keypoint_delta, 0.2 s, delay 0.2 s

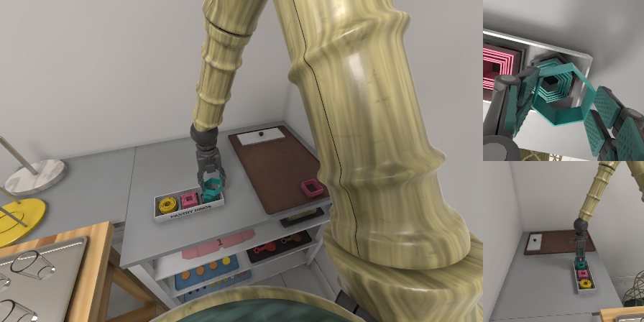R -115 548 504, 1 100 -1, 96 -1 27, 64. Base. Head -24 41. Camera 1479, 0 66 75, 100 0 0

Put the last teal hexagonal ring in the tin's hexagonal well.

R483508487505499498494499503 B500500500
